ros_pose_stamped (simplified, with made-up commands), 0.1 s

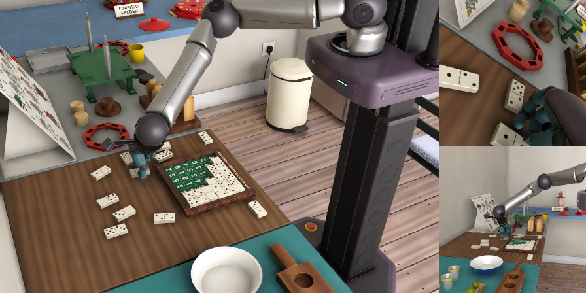R 603 -149 6, 0 0 -100, -9 -100 0, 17, tips 17 25 106, 17 69 107, 6 44 74, -10 40 66, -21 39 60. Base. Camera 910 896 869, -38 -72 -58, -89 45 3
pose: {position: {x: 0.6029, y: -0.1493, z: 0.0059}, orientation: {x: 0.999, y: -0.045, z: 0.000, w: 0.000}}
gripper: {position: 0.0168}
thumb: {thumb_x: 0.0170, thumb_y: 0.0248, thumb_z: 0.1061}
index: {index_x: 0.0172, index_y: 0.0694, index_z: 0.1072}
middle: {middle_x: 0.0062, middle_y: 0.0437, middle_z: 0.0742}
ring: {ring_x: -0.0098, ring_y: 0.0402, ring_z: 0.0664}
little: {little_x: -0.0214, little_y: 0.0390, little_z: 0.0600}
base: {forward: 0.0000, left: 0.0000, turn_left: 0.000}

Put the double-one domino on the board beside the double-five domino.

pose: {position: {x: 0.6028, y: -0.1496, z: 0.0032}, orientation: {x: 0.999, y: -0.045, z: 0.001, w: 0.000}}
gripper: {position: 0.0124}
thumb: {thumb_x: 0.0170, thumb_y: 0.0298, thumb_z: 0.1061}
index: {index_x: 0.0172, index_y: 0.0654, index_z: 0.1072}
middle: {middle_x: 0.0064, middle_y: 0.0437, middle_z: 0.0748}
ring: {ring_x: -0.0098, ring_y: 0.0400, ring_z: 0.0667}
little: {little_x: -0.0211, little_y: 0.0393, little_z: 0.0603}
base: {forward: -0.0001, left: 0.0001, turn_left: 0.000}
